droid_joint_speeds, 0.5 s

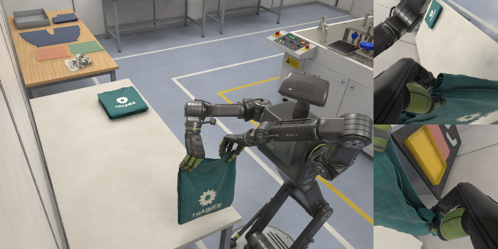R joints 91 22 -56 85 -94 83 143, 543 -21 410, 42 -5 -90, 1 100 -5, 2, tips 15 35 125, 22 52 126, 5 51 128, -13 47 122, -28 49 109. L joints 159 22 -131 123 147 -18 -37, 364 -17 394, 42 -4 -91, 1 100 -4, 2, tips 15 -35 126, 22 -54 126, 4 -51 126, -13 -47 122, -28 -49 109. Torso joints 458. Base. Camera 998 783 1274, -39 -71 -58, -88 47 2

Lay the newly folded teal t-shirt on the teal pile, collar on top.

[0.00, 0.00, 0.00, 0.00, 0.00, 0.00, 0.00, 1.00, 0.000, 0.000, 0.000, 0.000, 0.000, 0.000, 0.000, 0.000, 0.000, 0.000, 0.000, 0.000, 0.000, 0.000, 0.000, 0.00, 0.00, 0.00, 0.00, 0.00, 0.00, 0.00, 1.00, 0.000, 0.000, 0.000, 0.000, 0.000, 0.000, 0.000, 0.000, 0.000, 0.000, 0.000, 0.000, 0.000, 0.000, 0.000, 0.000, -0.002, -0.209, -0.002]
